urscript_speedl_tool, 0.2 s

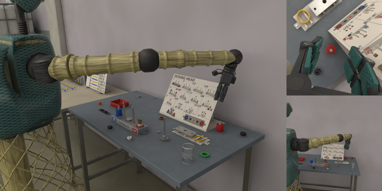R 417 450 1365, -26 96 9, 30 -1 95, 56. Base. Camera 668, -1 30 95, 100 4 0

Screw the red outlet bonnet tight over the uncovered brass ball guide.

speedl(in_tool([-0.040, 0.001, 0.147, 0.00, 0.00, 0.00]), a=5)
rq_move(127)
set_base([0.000, 0.000, 0.00])
